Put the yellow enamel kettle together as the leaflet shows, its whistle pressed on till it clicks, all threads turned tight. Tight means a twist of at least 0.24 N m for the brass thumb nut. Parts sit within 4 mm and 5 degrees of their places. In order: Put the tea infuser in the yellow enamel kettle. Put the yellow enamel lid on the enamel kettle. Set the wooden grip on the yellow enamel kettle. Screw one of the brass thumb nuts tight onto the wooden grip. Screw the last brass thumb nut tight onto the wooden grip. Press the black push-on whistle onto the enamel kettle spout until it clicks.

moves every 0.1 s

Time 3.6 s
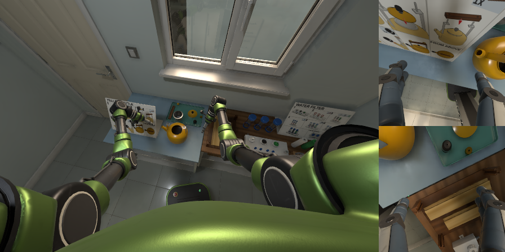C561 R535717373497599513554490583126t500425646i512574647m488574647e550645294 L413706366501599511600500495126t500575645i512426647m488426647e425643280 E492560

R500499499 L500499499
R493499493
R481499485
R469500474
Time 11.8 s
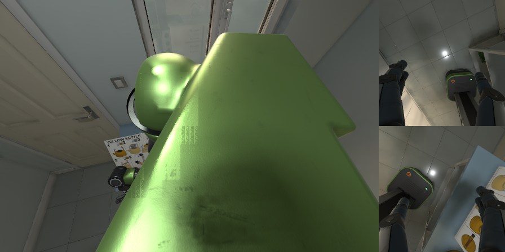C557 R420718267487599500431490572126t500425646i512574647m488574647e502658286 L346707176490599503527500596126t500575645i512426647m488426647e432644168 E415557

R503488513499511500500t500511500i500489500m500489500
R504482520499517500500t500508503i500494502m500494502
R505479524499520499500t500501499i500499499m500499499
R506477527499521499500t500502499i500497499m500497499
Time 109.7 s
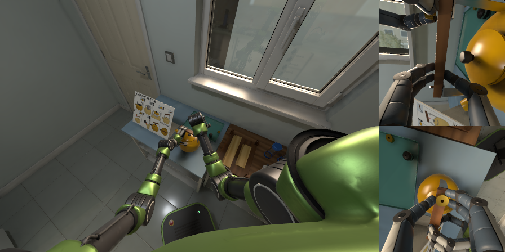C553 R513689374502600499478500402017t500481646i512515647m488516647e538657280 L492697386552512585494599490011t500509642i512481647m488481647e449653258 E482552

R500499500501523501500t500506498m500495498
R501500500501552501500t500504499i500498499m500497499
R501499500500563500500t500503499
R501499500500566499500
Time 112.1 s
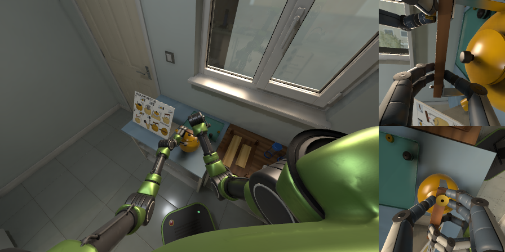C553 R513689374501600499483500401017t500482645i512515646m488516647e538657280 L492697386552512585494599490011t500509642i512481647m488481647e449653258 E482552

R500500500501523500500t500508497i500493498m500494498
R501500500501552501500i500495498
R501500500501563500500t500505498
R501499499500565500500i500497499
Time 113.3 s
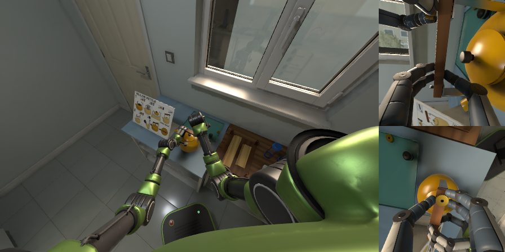C553 R513689374502600500484500401017t500481645i512515646m488516647e538657280 L492697386552512585494599490011t500509642i512481647m488481647e449653258 E482552

R500499500501523501500i500495498
R501500500501552501500t500504498i500497499m500497498
R501499500500563500500t500502499i500499500m500498499
R501499500500566499500t500503499
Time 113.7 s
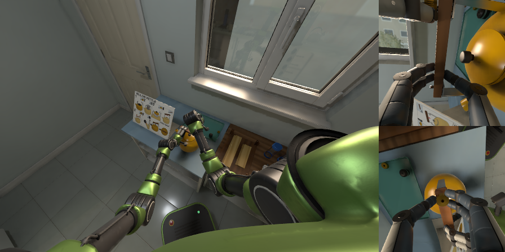C553 R514689374500600500439500421016t500482645i512514646m488516646e536655284 L492697386552512585494599490011t500509642i512481647m488481647e449653258 E482552

R500499500500559499500m500497499
R500499500500520499500t500501500m500499500
R500499500500477500500t500499500i500500499m500501500
R500499500500447500500t500498500i500502500m500502500
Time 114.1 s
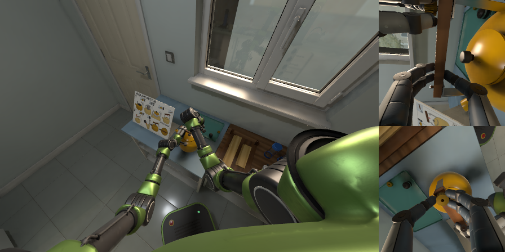C553 R514689374501600499416500445017t500482645i512515646m488517647e533653288 L492697386552512585494599490011t500509642i512481647m488481647e449653257 E482552

R500500500501437500500t500500501i500499500m500499500
R500500501501434500500t500504499i500496499m500495499
R499500501501438500500t500508498i500493498m500493498
R499499501502457500500t500509497i500493498m500493498
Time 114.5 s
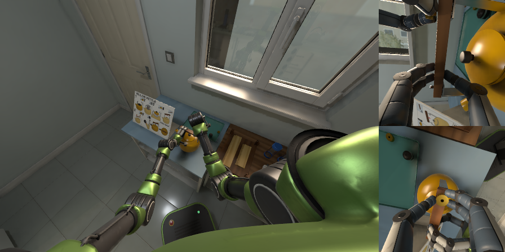C553 R513689374502600499487500401015t500482645i512514646m488515646e538657280 L492697386552512585494599490011t500509642i512481647m488481647e449653258 E482552

hold
Rt500505498i500495499m500496499
R500499500500499501500t500503499i500497499m500497499
hold
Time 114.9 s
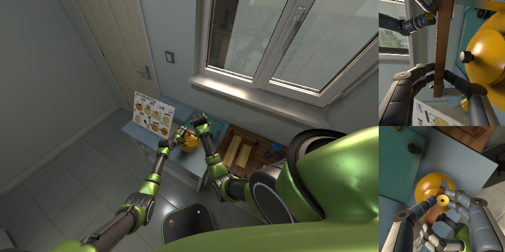C553 R513689374501600501498501400015t500482645i512514646m488515647e540657278 L492697386552512585494599490011t500509642i512481647m488481647e449653258 E482552

Rt500502499m500497499
R500499500500503500500i500498499m500498499
R500499500500522500500
R500499501500544500500t500503499i500497499m500497499
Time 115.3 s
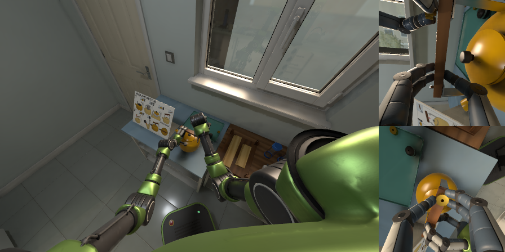C553 R513689374501600500483500402016t500482645i512514646m488516647e539657279 L492697386552512585494599490011t500509642i512481647m488481647e449653258 E482552

R500499501500559500500t500505499i500496499m500496499
R500499500500565500500t500506498m500495498
R500499500500566499500t500507498i500494498m500494498
R500499500500559499500t500505498i500496498m500495498
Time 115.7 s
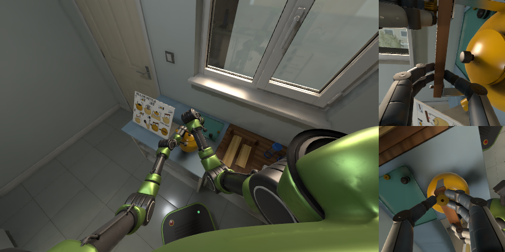C553 R513689374500600500424500435015t500482645i512514646m488515646e534654286 L492697386552512585494599490011t500509642i512481647m488481647e449653258 E482552

R500499500500521499500t500501500i500499500m500499500
R500499501500478499500t500499500i500501500m500501500
R500499501500448500500t500497500i500502500m500503500
R500499500500437500500t500501500i500501500m500501500
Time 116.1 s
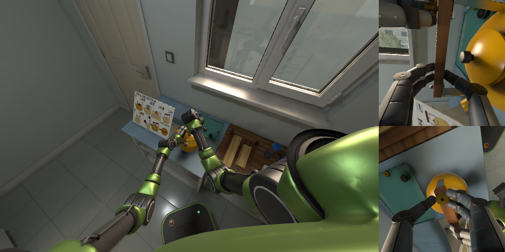C553 R513689374501600499435500424020t500480645i512517647m488517646e534654286 L492697386552512585494599490011t500509642i512481647m488481647e449653258 E482552

R500500500501435500500t500501500i500499500m500499500
R500500500501442500500t500504499i500496499m500496499
R500500500501480500500t500507498i500493498m500494498
R500500500501523500500t500508497i500492497m500494498
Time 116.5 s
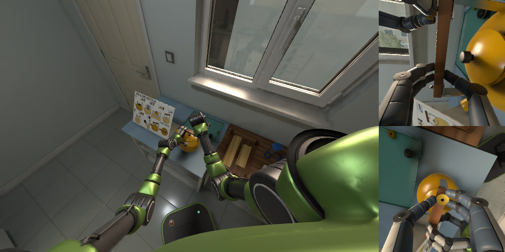C553 R513689374501600500479500402015t500482645i512515646m488515646e539657280 L492697386552512585494599490011t500509642i512481647m488481647e449653258 E482552

R501500500501552500500m500494498
R501499500501563500500t500506498i500495498
R501499500500566500500t500506498
R501499499500559499500t500505499i500496499m500495499
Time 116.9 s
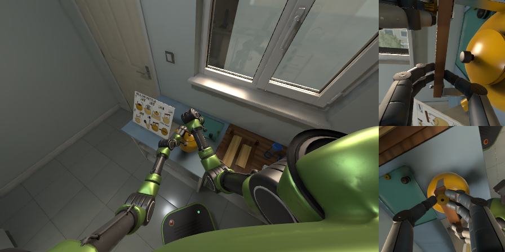C553 R513689374500600500424500435015t500483645i512515646m488515646e534654286 L492697386552512585494599490011t500509642i512481647m488481647e449653258 E482552

R501499500500521499500t500502500i500498500m500498500
R500499500500478499500t500499500i500501500m500501500
R500500500500448500500t500498500i500502500m500502500
R500500500500437500500t500502499i500498499m500498499
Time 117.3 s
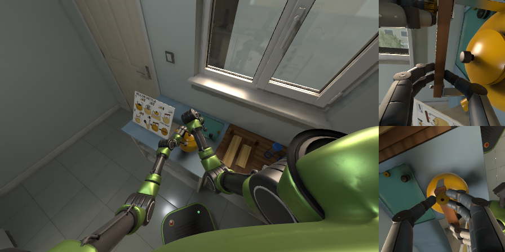C553 R513689374501600499427500431018t500481645i512516647m488516646e534654286 L492697386552512585494599490011t500509642i512481647m488481647e449653258 E482552

R500500500500434500500t500501500i500499500m500499500
R499499501501441500500t500504499i500496499m500496499
R500499501501479500500t500507497i500495498m500494498
R500500500501523500500t500509497i500493498m500493498
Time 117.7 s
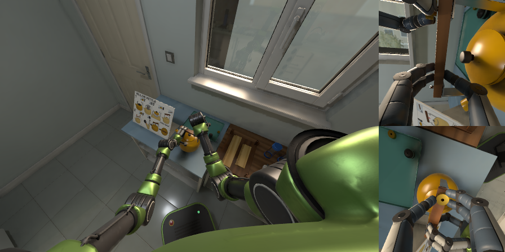C553 R513689374501600500480500402017t500482645i512516646m488516646e539657280 L492697386552512585494599490011t500509642i512481647m488481647e449653258 E482552

R501500500501553500500t500505499i500496499m500495499
R500500500501563500500m500495498
R501499499501565500500t500505498i500496499m500494498
R501499499500559500500t500504498i500497499m500495498
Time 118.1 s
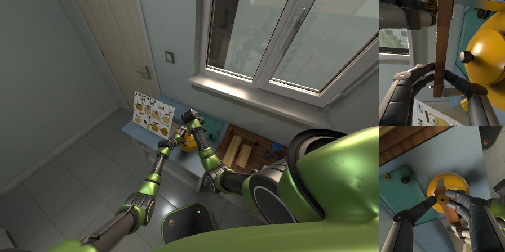C553 R513689374500600500418500443016t500482645i512515646m488516646e534654286 L492697386552512585494599490011t500509642i512481647m488481647e449653258 E482552

R501500500500521499500t500502500i500499500m500499500
R500500500500478499500t500499500i500501500m500501500
R500499500500447499500t500498500i500502500m500502500
R500500500500437500500t500501500i500499500m500499500
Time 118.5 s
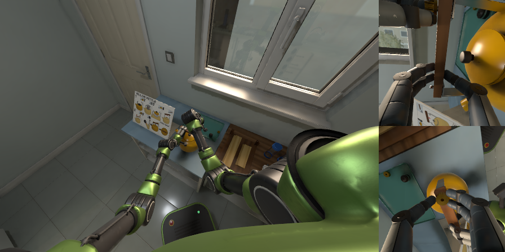C553 R513689374501600500435500424020t500480645i512517647m488517647e534654286 L492697386552512585494599490011t500509642i512481647m488481647e449653258 E482552

R500500501500435500500t500505499i500496499m500496499
R499500501501442500500t500508498i500493498m500493498
R500499501501480500500t500508497i500493498m500493498
R500499500501523500500t500506498i500494498m500495498
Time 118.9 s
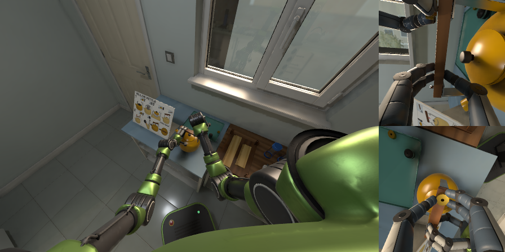C553 R513689374501600500483500401015t500483645i512515646m488515646e539657280 L492697386552512585494599490011t500509642i512481647m488481647e449653258 E482552

R500499500501552501500t500504499i500496499m500497499
R500499500501563500500i500497499
R501499499500566500500
R501499499500559499500t500503499
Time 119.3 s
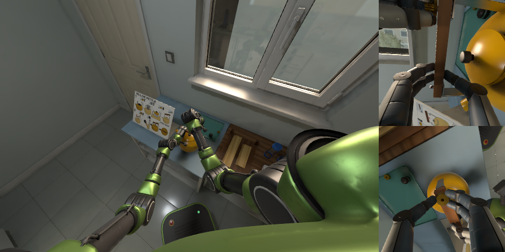C553 R513689374500600500418500443015t500482645i512515646m488515646e534654286 L492697386552512585494599490011t500509642i512481647m488481647e449653258 E482552

R501499500500521499500t500501500i500499500m500499500
R500499500500478499500t500499500i500501500m500501500
R500499500500448500500t500498500i500502500m500502500
R500500500500437500500t500501500i500498500m500499500
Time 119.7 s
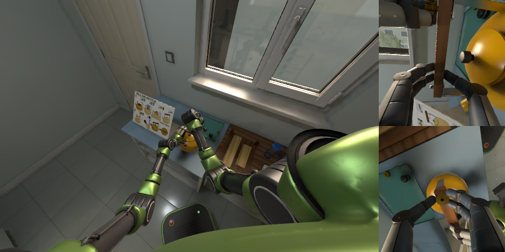C553 R513688374501600499435500424019t500480645i512516647m488517647e534654286 L492697386552512585494599490011t500509642i512481647m488481647e449653258 E482552

R500500501501434500500t500501500i500499500m500499500
R499500501501441500500t500505499i500496499m500496499
R500499501501480500500t500507497i500493497m500495498
R500500500501523500500t500507497i500493497m500495498
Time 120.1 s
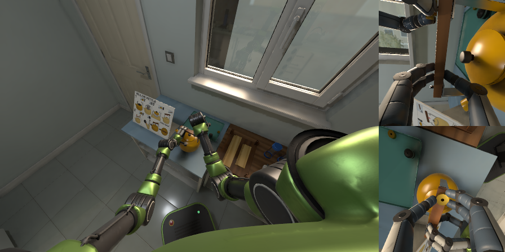C553 R513689374501600500479500402015t500483645i512515646m488515646e539657280 L492697386552512585494599490011t500509642i512481647m488481647e449653258 E482552

R501500500501553500500t500506498
R500499500501563500500m500495498
R501499499501566500500t500507498i500494498m500494498
R501499499500558500500t500505499i500495499m500496499
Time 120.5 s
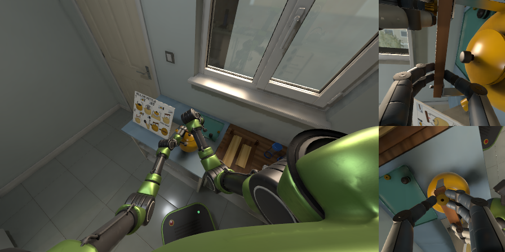C553 R513689374500600500418500443015t500483645i512515646m488515646e534654286 L492697386552512585494599490011t500509642i512481647m488481647e449653258 E482552

R501499500500521499500t500502500i500498500m500499500
R500499500499477499500t500499500i500501500m500501500
R500499500500447499500t500498500i500502500m500502500
R500500500500437500500t500502499i500498499m500498499
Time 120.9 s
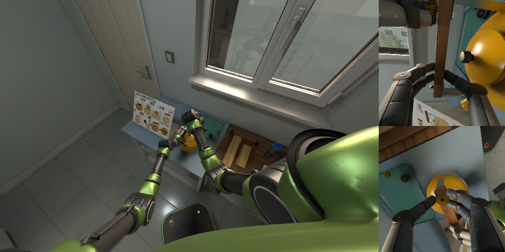C553 R513689374501600499435500424019t500481645i512517647m488516646e534654286 L492697386552512585494599490011t500509642i512481647m488481647e449653258 E482552

R500500500501435500500t500501500i500499500m500500501
R499500501501442500500t500504499i500496499m500497499
R499499501501479500500t500507497i500494498m500495498
R500499500501522501500t500509497i500493498m500494498
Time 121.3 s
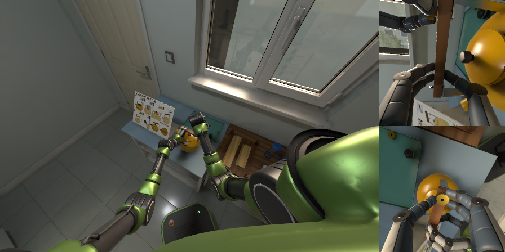C553 R513689374502600500483500401017t500482645i512516647m488515646e539657280 L492697386552512585494599490011t500509642i512481647m488481647e449653258 E482552

R500499500501552501500t500506498m500495499
R501499500501563500500t500505499i500495498m500496499
R501499499500566499500i500495498
R501499499500559499500i500496499m500497499
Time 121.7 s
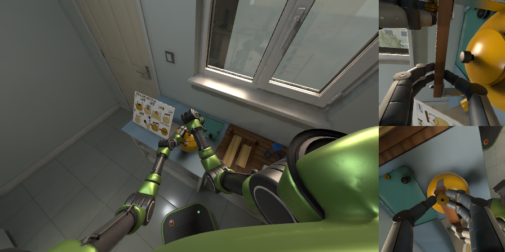C553 R513689374500600500424500435016t500482645i512516646m488515646e534654286 L492697386552512585494599490011t500509642i512481647m488481647e449653258 E482552

R500499500500521499500t500502500i500499500m500499500
R500499500500478499500t500499500i500501500m500501500
R500499500500448500500t500498500i500502500m500502500
R500500500500437500500t500502500i500499500m500501500
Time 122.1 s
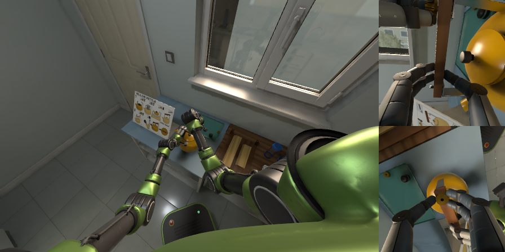C553 R513688374501600499435500424019t500480645i512517647m488517647e534654286 L492697386552512585494599490011t500509642i512481647m488481647e449653258 E482552

R500500501500434500500t500501500m500499500
R499500501501438500500t500505499i500496499m500496499
R499499501502457500500t500508497i500494498m500494498
R500499500502478501500t500508497i500493497m500494498
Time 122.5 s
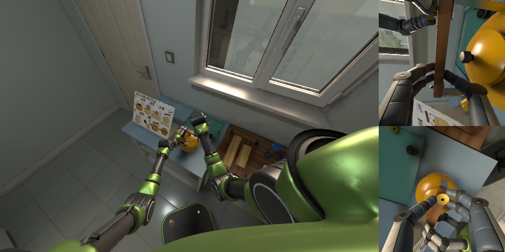C553 R513689374501600500495500400016t500483645i512516647m488515646e539657279 L492697386552512585494599490011t500509642i512481647m488481647e449653258 E482552

Rt500506498i500493498
R500499500t500505499
hold
Rt500504498i500495498m500496499
Rt500503499i500496499m500497500
Rt500502499i500497499m500498500
hold
R500499500t500501499i500498499m500498499
Rt500501500m500499499
hold
Rt500503499i500495498m500497499
Rt500504499m500496499
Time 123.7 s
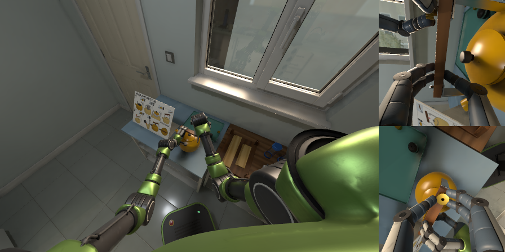C553 R513688374500600501498501400016t500482645i512517647m488515646e540657278 L492697386552512585494599490011t500509642i512481647m488481647e449653258 E482552

R500500500500513500500
R501500500499534500500
R501500500499553500500t500503499i500496499
R501500500500563499500i500497499m500497499
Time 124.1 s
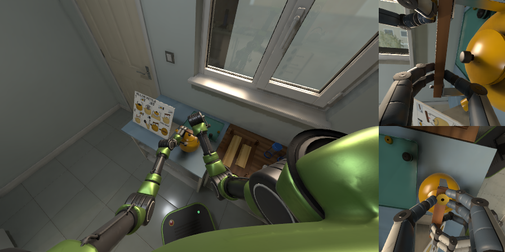C553 R513689374500600500465500406016t500483645i512516646m488515647e538656281 L492697386552512585494599490011t500509642i512481647m488481647e449653258 E482552

R501500499500566499500t500502499
R501500499500566499500m500498499
Rt500501500i500499500m500499500
R500500500500498499500t500501500i500501500m500500501
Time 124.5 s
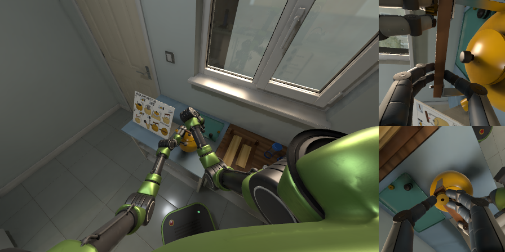C553 R514689374501600500410501456016t500482645i512516647m488515647e532652290 L492697386552512585494599490011t500509642i512481647m488481647e449653258 E482552

R500500500500459500500t500499500i500502500m500501500
R500500500500440500500t500497500i500503500m500503500
R500500500500435500500t500501500i500498500m500499500
R500499501501434500500t500501500i500499500m500498500
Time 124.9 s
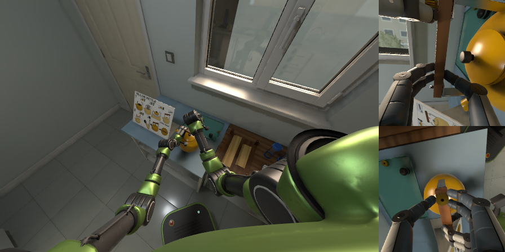C553 R513689374501600499442500419020t500480645i512518647m488517647e536655283 L492697386552512585494599490011t500509642i512481647m488481647e449653258 E482552

R499499501502458500500t500505499i500496499m500495499
R500499501502501500500t500508497i500495498m500494497
R500499500501539501500i500494498m500493497
R501499500500559501500t500503498i500498499m500496498
